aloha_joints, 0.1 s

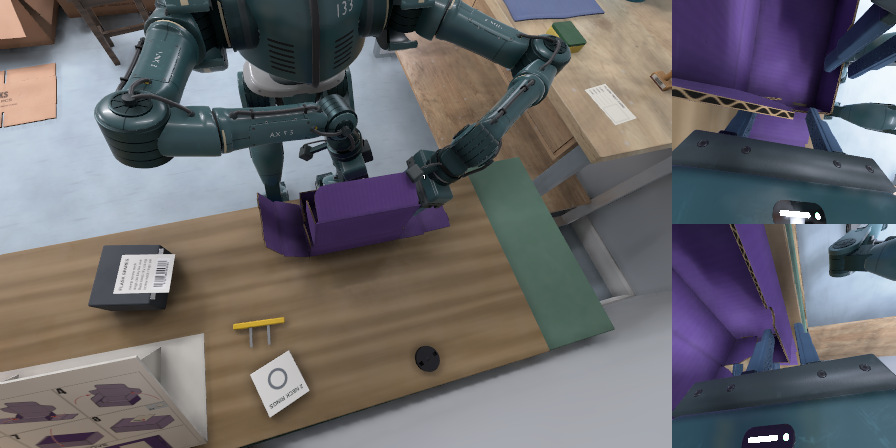R joints 101 16 -102 116 84 -61 13, 352 61 839, 14 31 -94, -99 3 -13, 30. L joints 85 53 -85 110 102 -73 -37, 424 137 847, -3 -40 -92, -100 5 1, 65. Torso joints 268. Base. Camera 684 -130 1463, -35 17 -92, 25 97 8
[1.486, 0.917, -1.482, 1.929, 1.778, -1.278, -0.639, 0.59, 1.767, 0.280, -1.778, 2.031, 1.470, -1.067, 0.234, 0.27, 0.268, 0.000, 0.000, 0.000]

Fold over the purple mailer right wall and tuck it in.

[1.485, 0.909, -1.490, 1.923, 1.764, -1.279, -0.634, 0.58, 1.877, 0.416, -1.732, 2.176, 1.547, -1.112, 0.218, 0.27, 0.262, 0.000, 0.000, 0.000]
